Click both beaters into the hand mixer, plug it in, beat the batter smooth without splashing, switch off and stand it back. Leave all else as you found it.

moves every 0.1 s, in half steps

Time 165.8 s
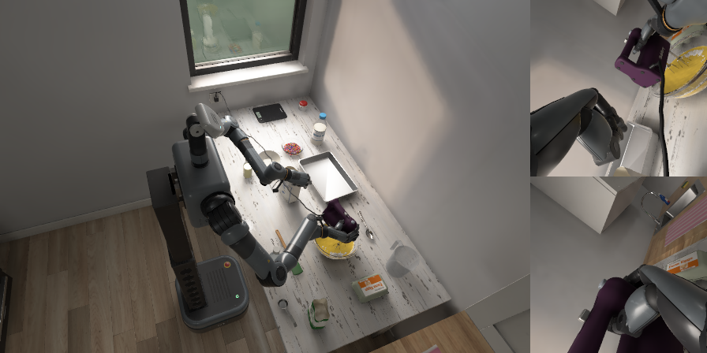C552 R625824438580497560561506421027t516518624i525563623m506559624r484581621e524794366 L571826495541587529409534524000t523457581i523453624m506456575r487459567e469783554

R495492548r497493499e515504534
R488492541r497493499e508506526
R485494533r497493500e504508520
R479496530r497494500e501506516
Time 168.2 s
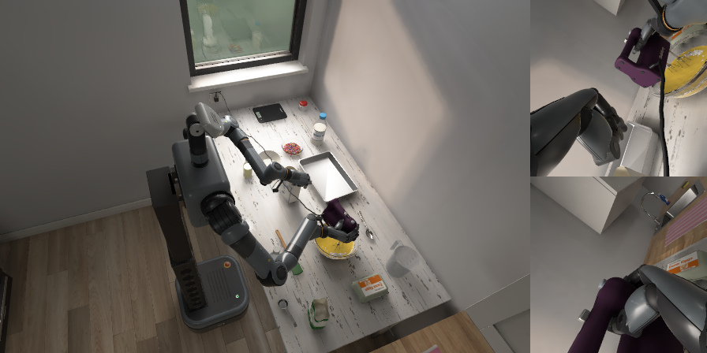C552 R625824440580497561561506421027t516518624i525563623m506559624r484581621e524793366 L571826495541587529409534524000t523457581i523453624m506456575r487459567e469782554

R496494547r497493499e513508533
R488494541r497493499e508508526
R484494534r497493500e504508520
R478494532r497494500e501506516
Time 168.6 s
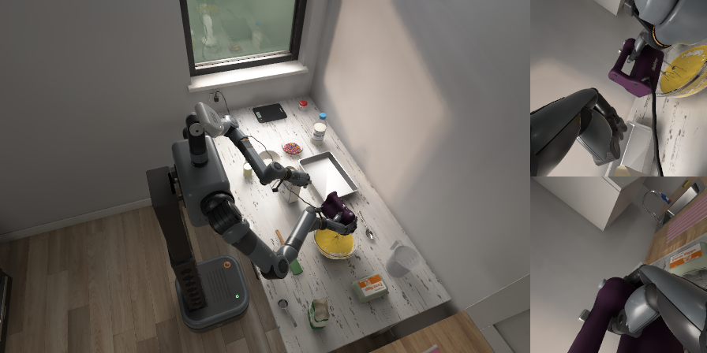C552 R625824449580497560560505420027t516518624i525563623m506559624r484580620e526795372 L570826495541587529409535524000t523457581i523453624m506456575r487459567e469782554

R473494529r497494500e499508513
R465494528r497493500e495508506
R458496524r497493500e492510503
R450494516r497493500e487510494
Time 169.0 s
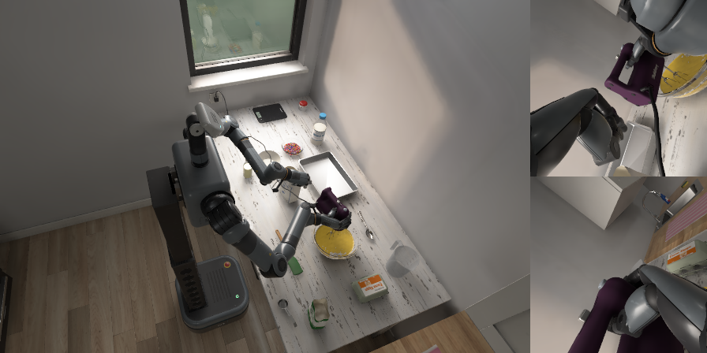C552 R619824455580498560560505420027t516518624i525563623m506559624r484581621e525797374 L570826495541587529409534524000t523457581i523453624m506456575r487459567e469782554

R445494503r497493500e483508483
R456494477r497493499e482500467
R472496456r497493499e485492457
R489496448r497493500e489488457
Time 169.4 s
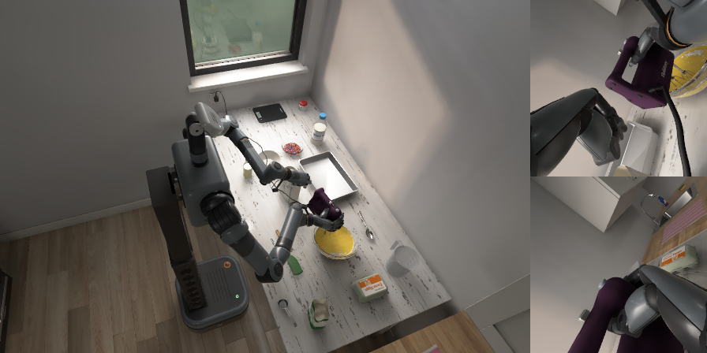C552 R609824452580498561561505421027t516518624i525563623m506559624r484581620e521797368 L570826495541587529409535524000t523457581i523453624m506456575r487459567e469782554

R498496453r497494500e491486463
R506494459r497494500e495486469
R511494463r497493500e498484475
R516496466r497493500e502486481
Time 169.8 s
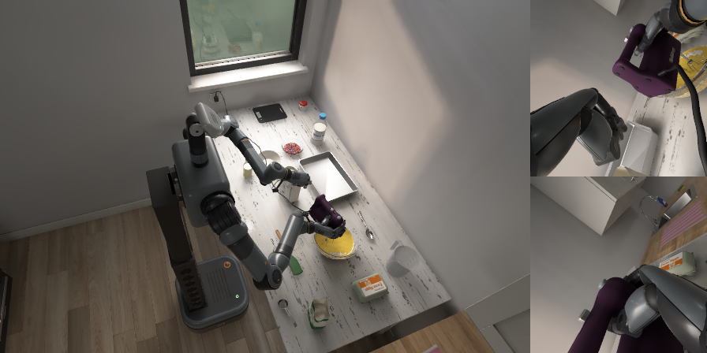C552 R609824444579498561561505421027t516518624i525563623m506559624r484581621e519795361 L570826495541587529409534524000t523457581i523453624m506456575r487459567e469782554

R518496471r497493500e505486485
R510496483r497493500
R503494493r497493499
R498494499r497493499
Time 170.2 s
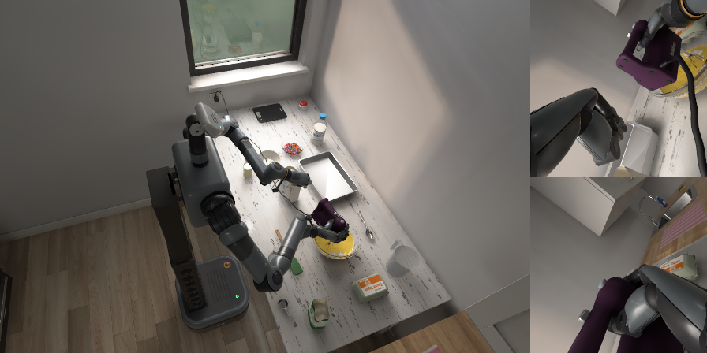C552 R613824439579498561561505421027t516518624i525563623m506559624r484581621e520793359 L570826495541587529409534524000t523457581i523453624m506456575r487459567e469782554

Rr497493500
Rr497494500
Rr497494500
Rr497493500
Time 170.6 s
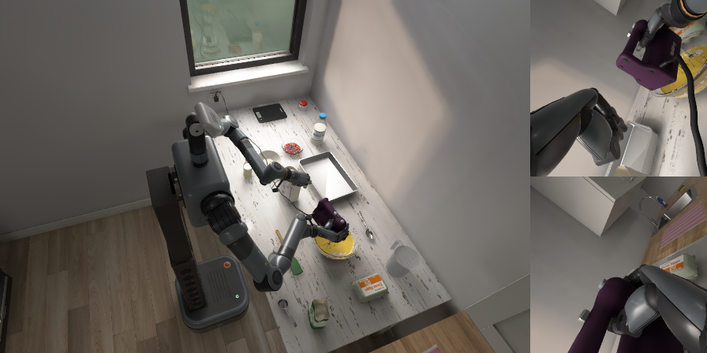C552 R613824439580498561561505421027t516518624i525563623m506559624r484581621e520793360 L570826495541587529409535524000t523457581i523453624m506456575r487459567e469782554

Rr497493500
R511494492r497493500
R526494481r497493500
R542496480r497493500
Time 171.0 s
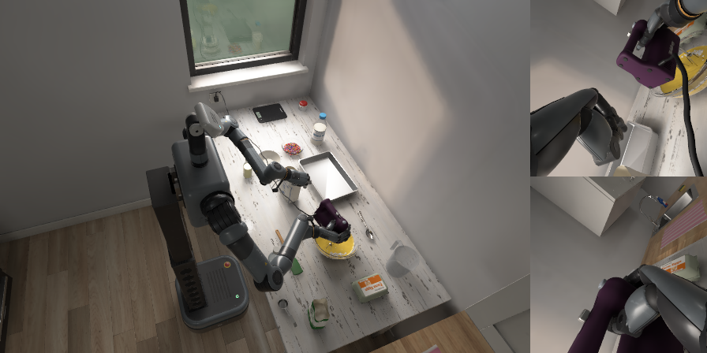C552 R616824437580497561561505421027t516518624i525563623m506559624r484581621e520792359 L570826495541587529409535524000t523457581i523453624m506456575r487459567e469782554

R550498488r497493499
R543494511r497493499
R529494538r497493500
R511494552r497494500
